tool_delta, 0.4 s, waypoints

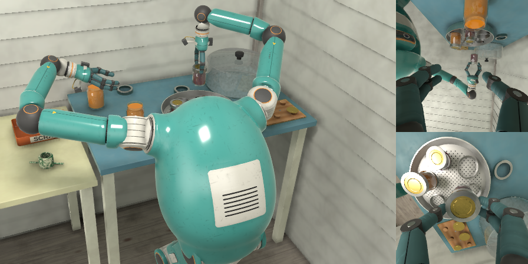R 51 839 1776, 1 100 1, -13 0 99, 54, tips 0 -35 145, 12 37 147, -12 35 146. L -293 810 1567, 89 35 29, -31 1 95, 77, tips 0 47 146, 12 -46 146, -12 -47 146. Base. Camera 1058, 3 55 83, 100 -5 0

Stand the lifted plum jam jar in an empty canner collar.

R473542577501504500485t500535487i500468491m500470491 L500500500t500500500i500500500m500499500 B500500500
